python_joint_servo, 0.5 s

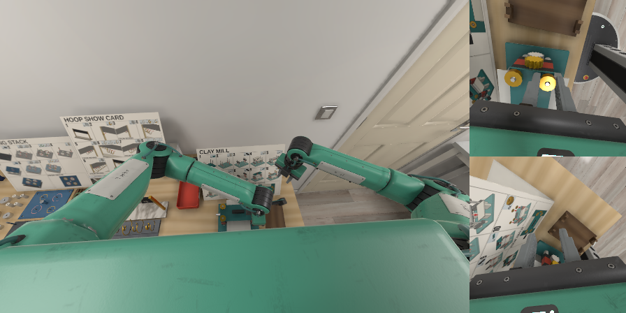R joints 38 53 -62 119 -123 90 104, 447 -251 200, 0 1 -100, -72 -70 0, 37. L joints 62 0 -112 103 -123 77 19, 304 -107 124, 0 -1 -100, -100 6 0, 24. Torso joints 908. Base. Camera 127 -6 838, 58 -4 -82, -6 -100 0
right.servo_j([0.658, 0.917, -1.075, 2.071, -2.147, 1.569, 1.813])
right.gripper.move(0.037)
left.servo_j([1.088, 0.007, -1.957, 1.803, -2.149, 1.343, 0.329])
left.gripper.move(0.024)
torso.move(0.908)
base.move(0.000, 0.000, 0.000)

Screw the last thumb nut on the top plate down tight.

right.servo_j([0.659, 0.916, -1.075, 2.068, -2.146, 1.569, 1.812])
left.servo_j([1.265, -0.081, -2.122, 1.803, -2.030, 1.156, -0.721])
left.gripper.move(0.000)
